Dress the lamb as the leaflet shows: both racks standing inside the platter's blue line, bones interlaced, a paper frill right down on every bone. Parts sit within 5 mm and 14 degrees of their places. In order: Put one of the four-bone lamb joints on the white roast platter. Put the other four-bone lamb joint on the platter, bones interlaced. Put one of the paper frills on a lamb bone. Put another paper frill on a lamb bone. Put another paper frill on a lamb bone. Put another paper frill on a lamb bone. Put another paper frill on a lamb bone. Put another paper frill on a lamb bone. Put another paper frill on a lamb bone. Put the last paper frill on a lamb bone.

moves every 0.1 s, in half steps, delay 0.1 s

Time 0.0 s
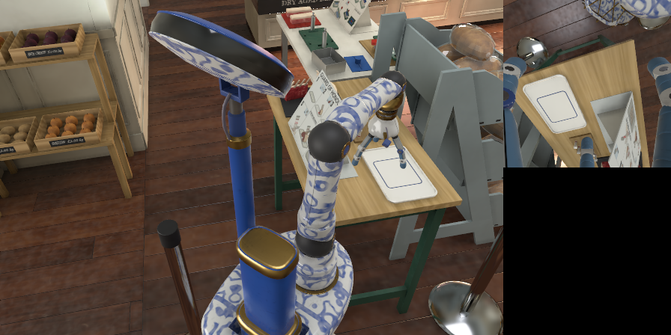C541 R590716504501600500421501562142t500418647i571541647m429541647e538653441

hold
B497499500
B490498500
B480496500
B470493500
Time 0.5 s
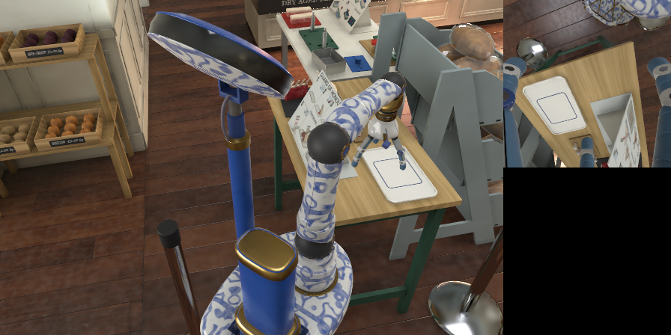C541 R589716501501600500421501562142t500418647i571541647m429541647e537653439

B460490500
B452489500
B446488500
B441486500
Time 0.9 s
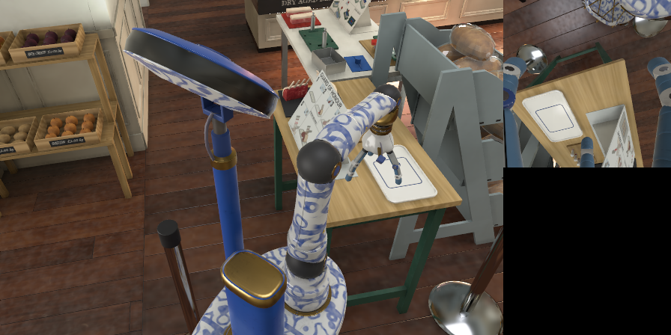C541 R580716484501600500421501562142t500418647i571541647m429541647e530653424

B436485500
B434485500
B434485500
B436485500
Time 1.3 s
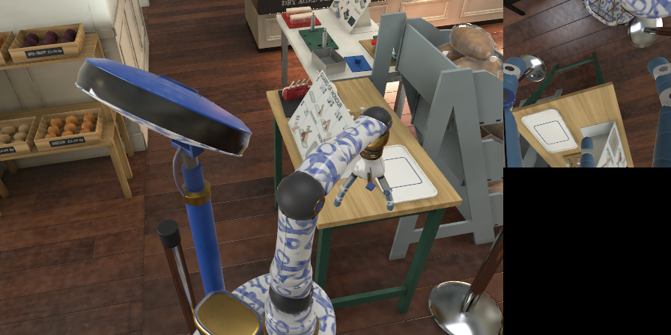C541 R568716458501600500421501562142t500418647i571541647m429541647e518653399

B439486500
B443487500
B449489500
B457490500
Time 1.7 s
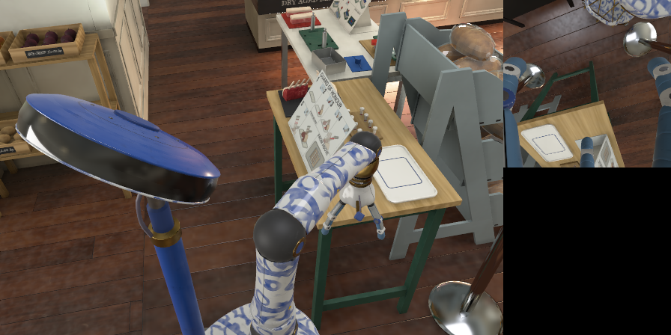C541 R557716434501600500421501562142t500418647i571541647m429541647e506653374

B466492500
B476494500
B486497500
hold
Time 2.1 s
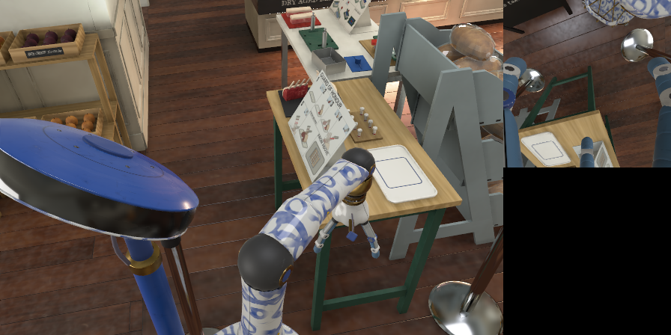C541 R551716422501600500421501562142t500418647i571541647m429541647e500653360

B498502499
B496505499
B493508500
B491510500
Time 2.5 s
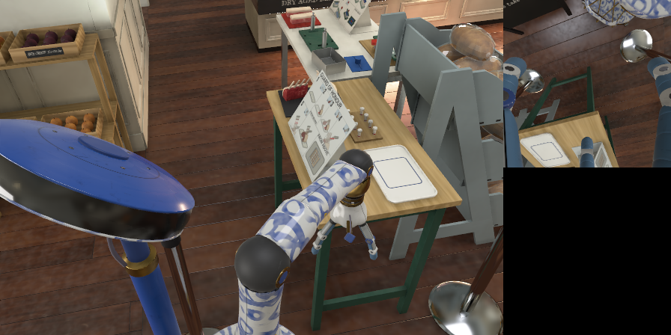C541 R549716421501600500421501562142t500418647i571541647m429541647e498653359

B489513500
B487516500
B485519500
B483521500
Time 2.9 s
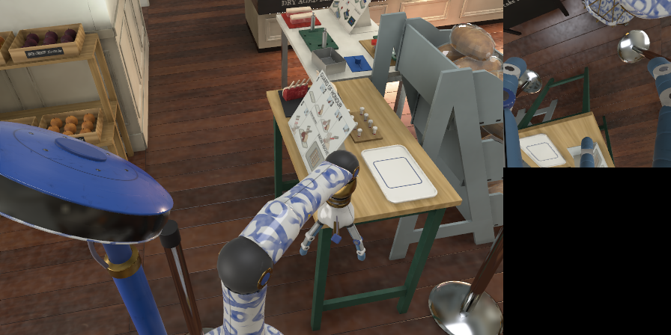C541 R541716421501600500421501562142t500418647i571541647m429541647e491653358

B480523499
B478525499
B476527500
B475529500
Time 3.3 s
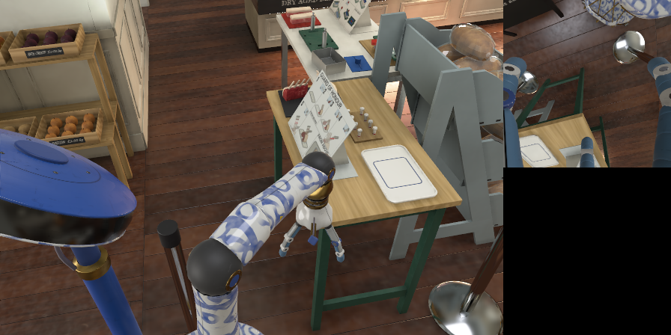C541 R528716420501600500422501562142t500418647i571541647m429541647e478653358

B474531499
B472532499
B471533500
B470535500
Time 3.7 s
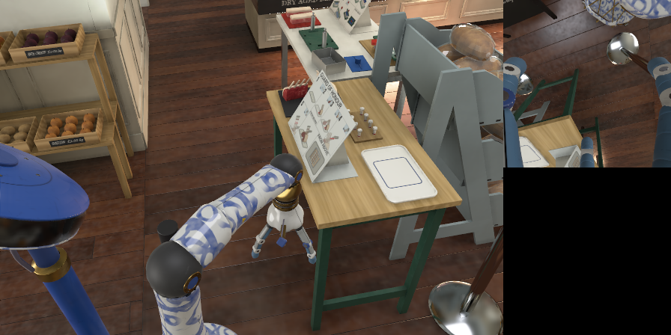C541 R510716419501600500422501562142t500418647i571541647m429541647e460653357

B469536499
B469536499
B469536500
B468537499
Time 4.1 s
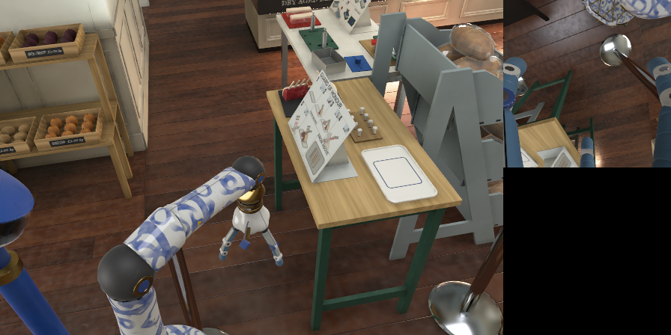C541 R489716418501600500422501562142t500418647i571541647m429541647e440653356

B468537499
B468537500
B469536500
B469536499
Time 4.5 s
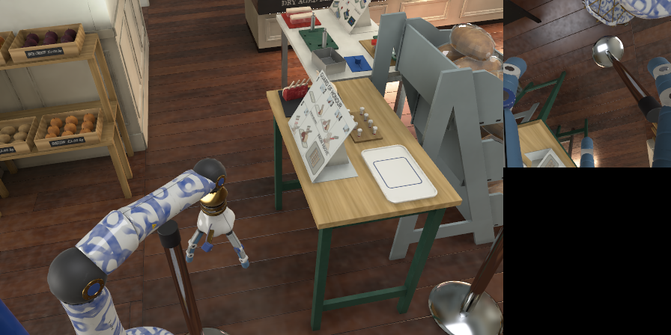C541 R468716417501600500422501562142t500418647i571541647m429541647e418653355

B470535499
B471534499
B472532500
B473531500
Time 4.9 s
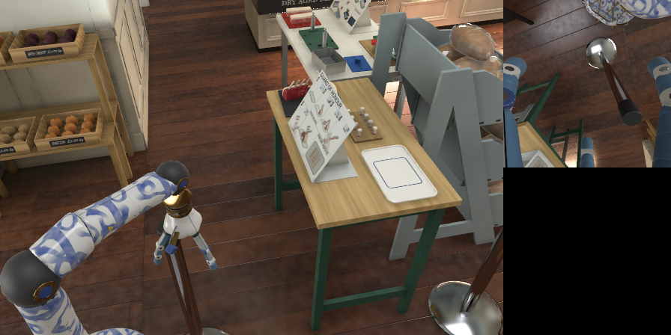C541 R449716417501600500422501563142t500418647i571541647m429541647e398653355

B475529499
B476528499
B478526500
B480523500
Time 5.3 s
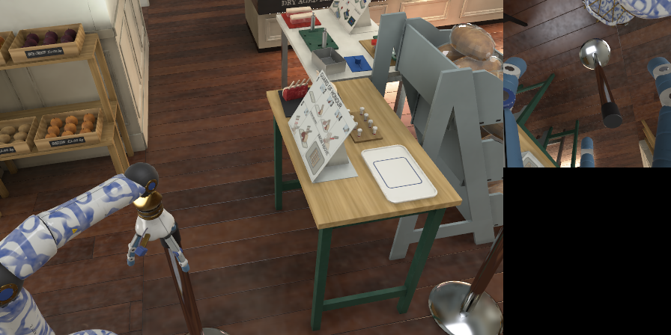C541 R432716416501600500422501563142t500418647i571541647m429541647e381653354

B482521500
B484519500
B486516499
B488513499
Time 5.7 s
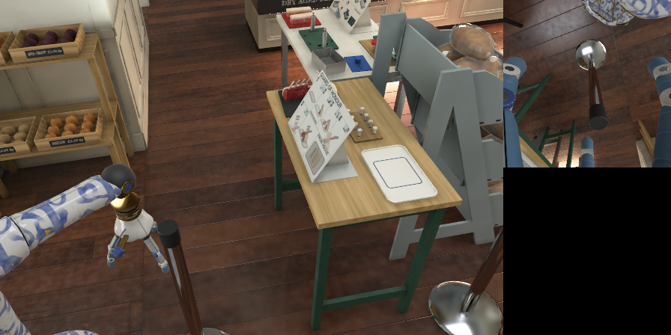C541 R420716416501600500422501563142t500418647i571541647m429541647e369653354

B491510500
B493508500
B495506500
hold
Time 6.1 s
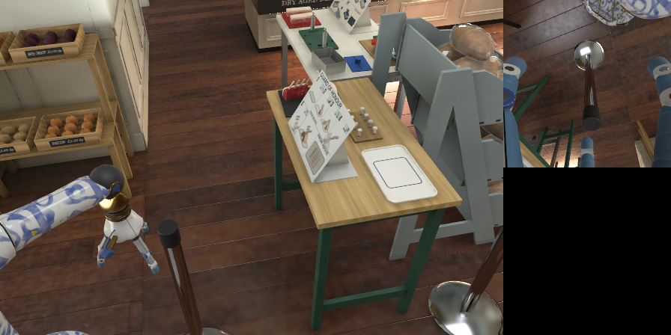C541 R415716415501600500422501563142t500418647i571541647m429541647e363653353

hold
hold
hold
hold
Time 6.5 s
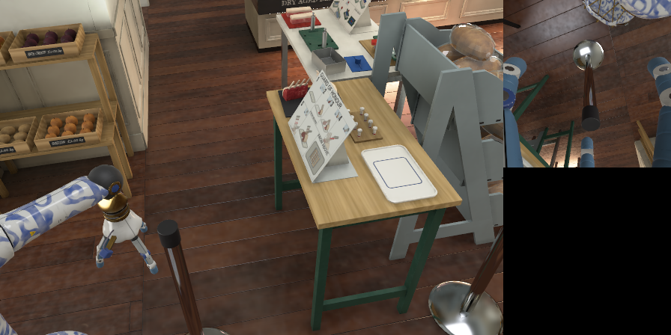C541 R414716415501600500422501563142t500418647i571541647m429541647e362653353

B501503500
B503508500
B506514500
B508521500
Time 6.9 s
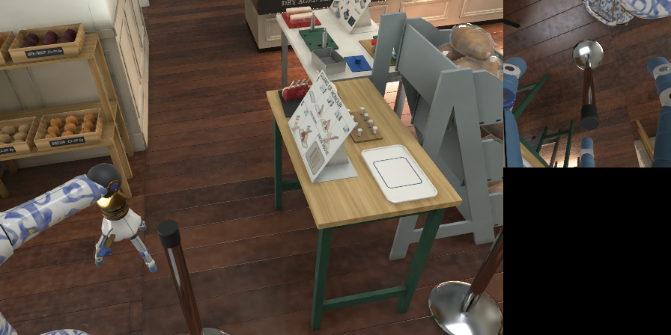C541 R413716417501600500422501563142t500418647i571541647m429541647e361653355

B510527500
B513533500
B515539500
B517545501
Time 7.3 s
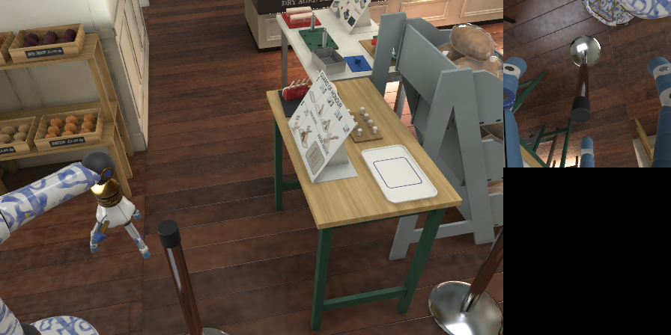C541 R407716429501600500422501563142t500418647i571541647m429541647e355653365

B519550501
B521554500
B522558500
B523561500
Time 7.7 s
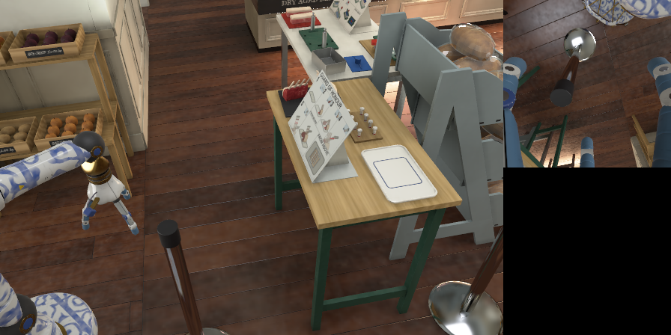C541 R394716450501600500422501563142t500418647i571541647m429541647e343653385

B524564501
B525566501
B526567500
B526568500
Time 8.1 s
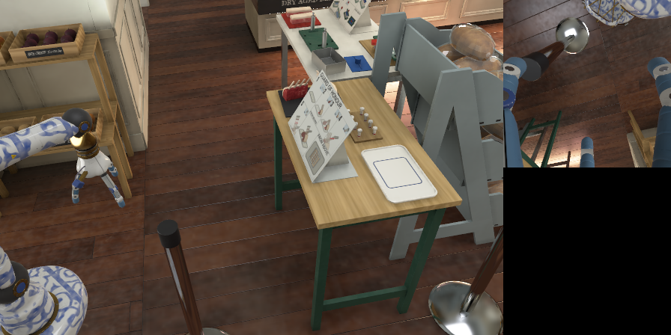C541 R379716476501600500422501562142t500418647i571541647m429541647e328653410

B526568501
B525567501
B525565500
B524563500
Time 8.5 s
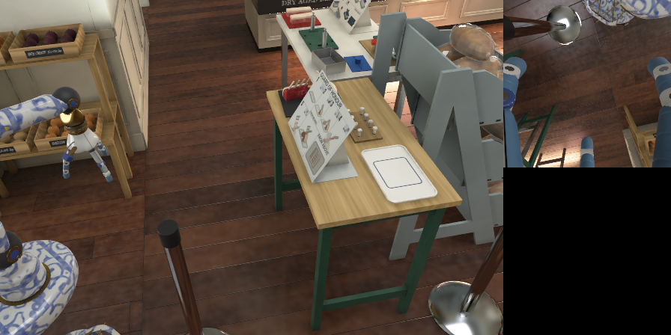C541 R363716503501600500422501562142t500418647i571541647m429541647e312653438

B523561500
B522557501
B520553501
B519549500
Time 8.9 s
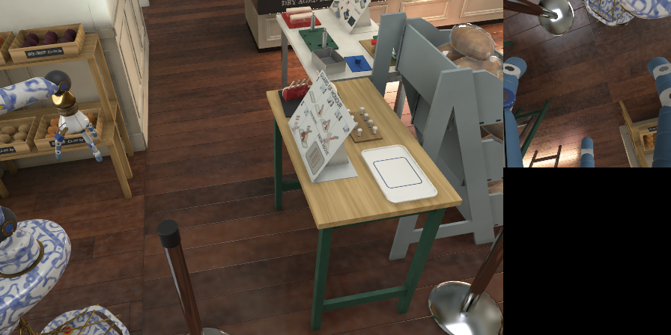C541 R349716527501600500422501562142t500418647i571541647m429541647e298653462

B517544500
B515539500
B512533500
B510527500
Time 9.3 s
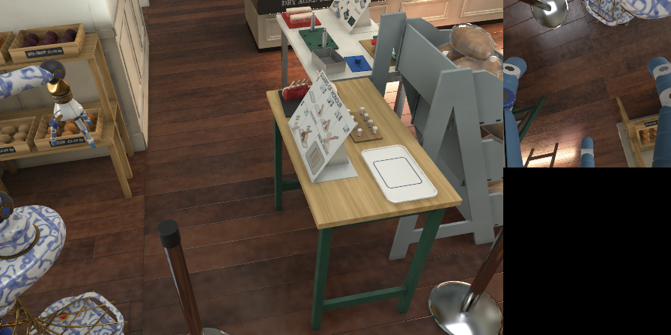C541 R339716544501600500422501562142t500418647i571541647m429541647e287653480

B508520500
B505514500
B503507500
hold
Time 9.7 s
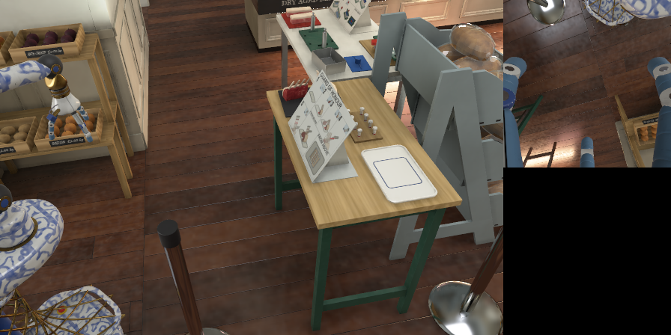C541 R334716551501600500422501562142t500418647i571541647m429541647e282653489

B503500500
B507500500
B511501501
B514501500
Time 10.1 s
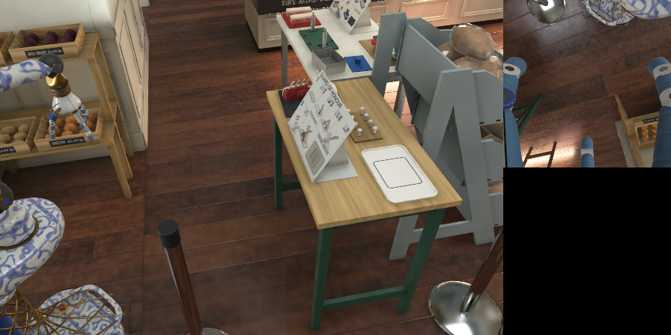C541 R335716553501600500422501562142t500418647i571541647m429541647e283653490

B518501500
B521502500
B524502500
B527502500
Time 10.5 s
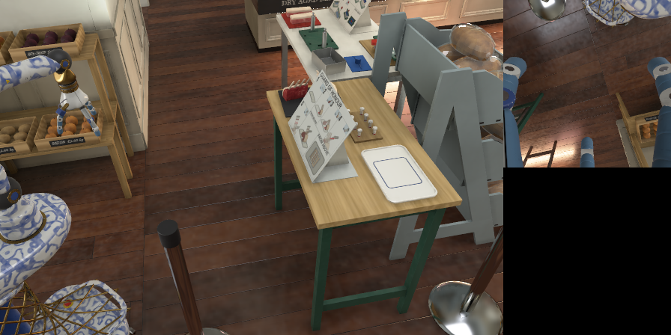C541 R340716560501600500422501562142t500418647i571541647m429541647e287653497

B531503500
B534503500
B536503500
B538504500
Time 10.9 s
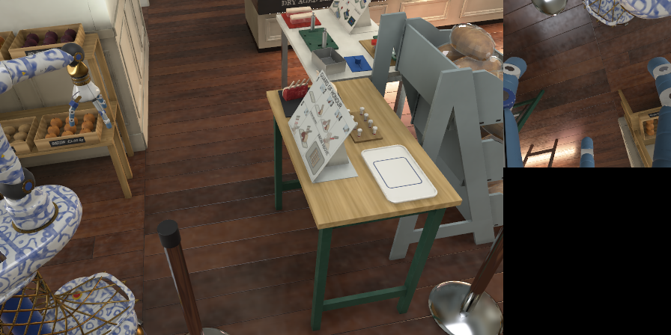C541 R348716572501600500422501562142t500418647i571541647m429541647e294653508

B541504500
B543504500
B545504500
B546504500
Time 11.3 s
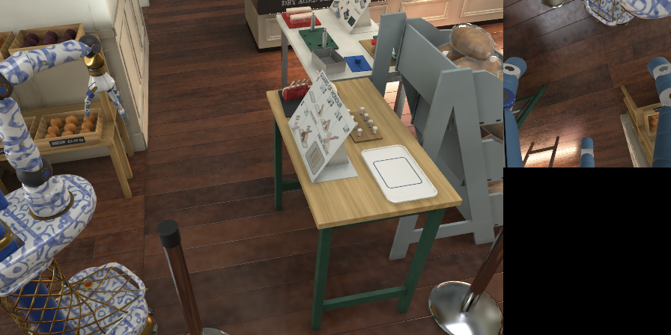C541 R358716587501600500422501562142t500418647i571541647m429541647e304653522

B548504500
B549505500
B550505501
B551505501
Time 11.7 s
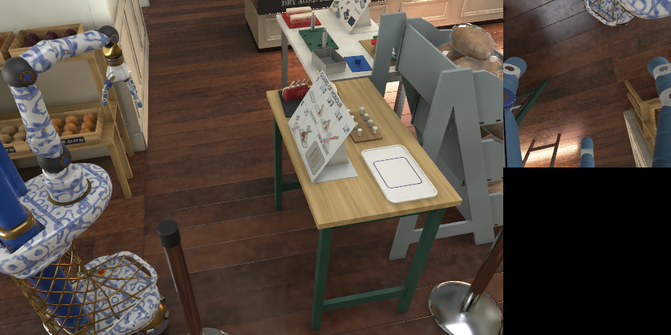C541 R369716604501600500422501562142t500418647i571541647m429541647e315653540

B551504500
B551504500
B551505500
B550505500
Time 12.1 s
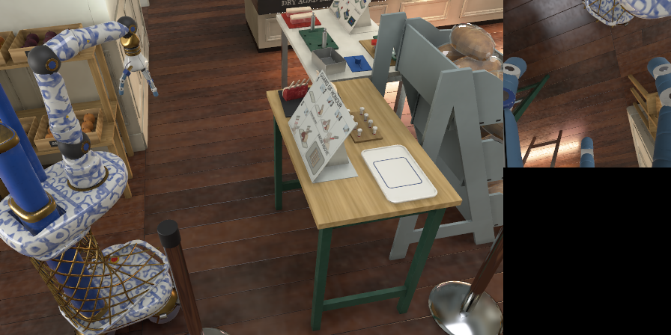C541 R381716623501600500422501562142t500418647i571541647m429541647e328653558

B550505500
B549504500
B548504500
B546504500
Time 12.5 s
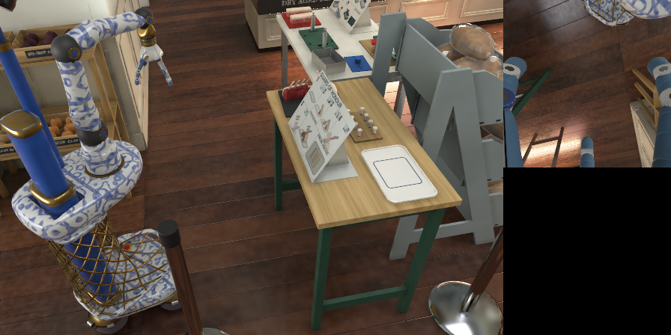C541 R393716641501600500422501562142t500418647i571541647m429541647e340653577

B545504500
B543504500
B541504500
B538504500
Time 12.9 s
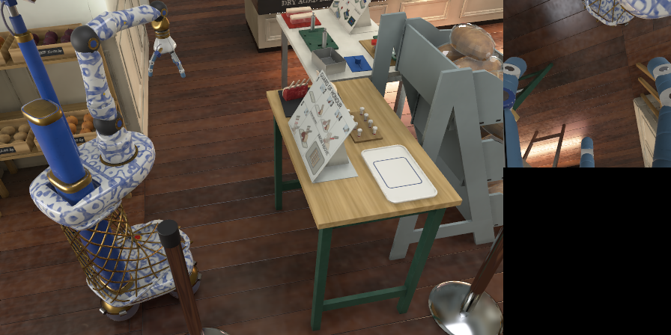C541 R404716658501600500422501562142t500418647i571541647m429541647e350653593

B536503500
B533503500
B530503500
B527503500
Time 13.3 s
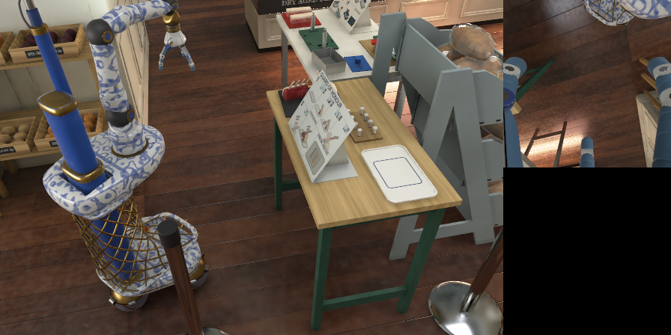C541 R412716670501600500422501562142t500418647i571541647m429541647e359653607

B524502500
B521502500
B518501500
B514501500
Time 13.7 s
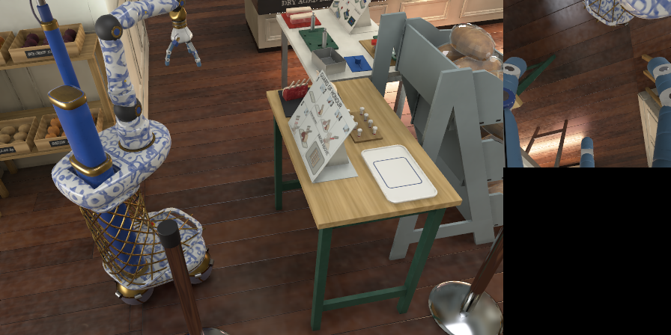C541 R418716679501600500422501562142t500418647i571541647m429541647e365653616

B511501500
B507501500
hold
hold
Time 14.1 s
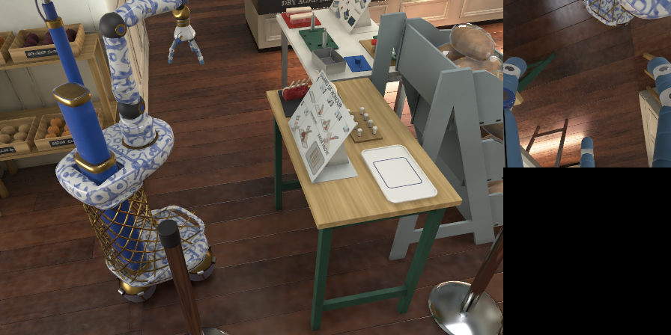C541 R420716682501600500422501562142t500418647i571541647m429541647e368653620

hold
hold
hold
hold
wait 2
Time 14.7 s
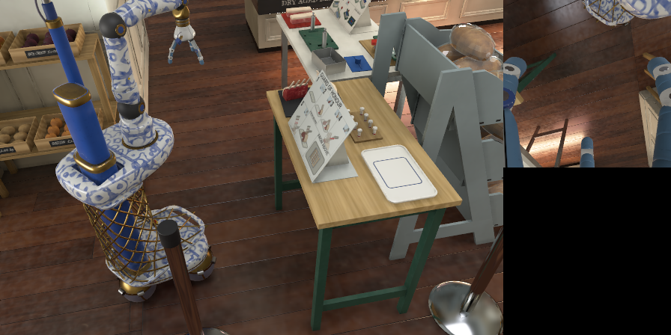C541 R420716682501600500422501562142t500418647i571541647m429541647e368653620

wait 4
R500492500e500494500
R500478500e500478500
R500464500e500464500
R500456500e500458500
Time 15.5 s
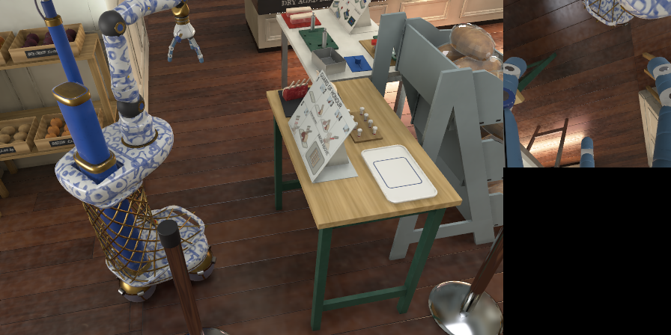C541 R420713682501600500422501562142t500418647i571541647m429541647e368651620

R500454500e500458500
R500462500e500458500
R500478500e500470500
hold
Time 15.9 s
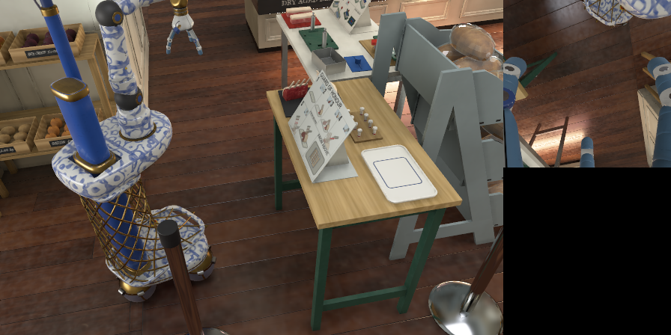C541 R420704682501600500422501562142t500418647i571541647m429541647e368642620

hold
hold
hold
hold
B501498500
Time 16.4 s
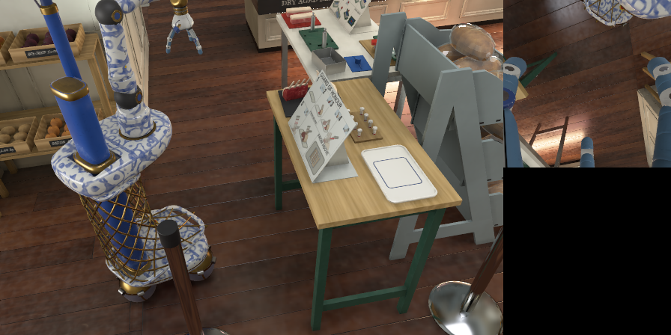C541 R420704682501600500422501562142t500418647i571541647m429541647e368640620

B504493500
B509485500
B513477500
B517469500
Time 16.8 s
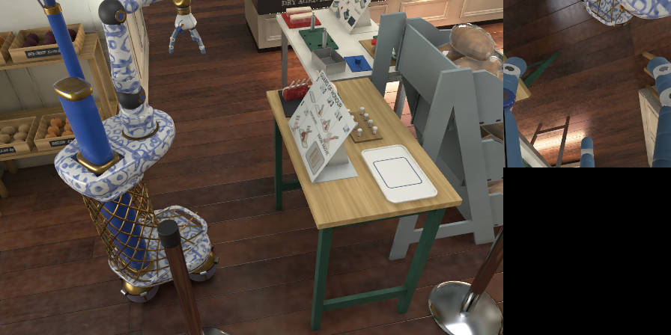C541 R425704682501600500422501562142t500418647i571541647m429541647e371640619

B521462499
B525456499
B528451500
B530446500
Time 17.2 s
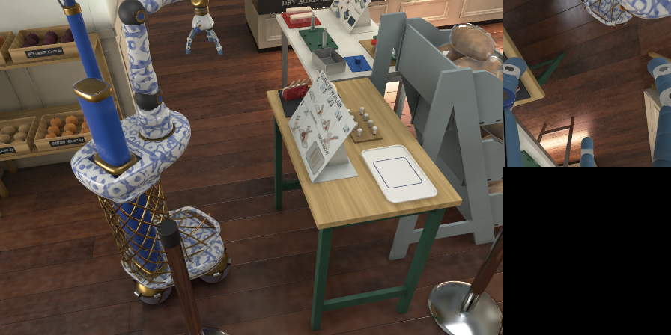C541 R445704678501600500422501562142t500418647i571541647m429541647e389640616

B532443499
B533441499
B534439500
B534439500
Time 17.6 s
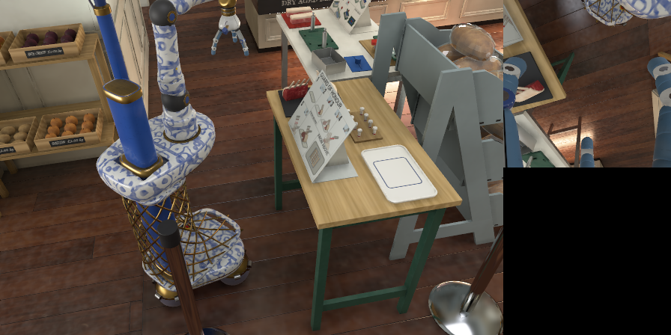C541 R473704674501600500422501562142t500418647i571541647m429541647e417640612

B533441499
B532443499
B530447500
B527452500
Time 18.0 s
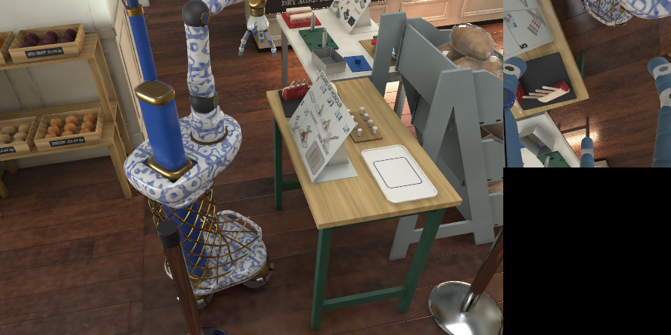C541 R502704669501600500422501562142t500418647i571541647m429541647e446640607

B524456500
B521463500
B517470500
B513477500
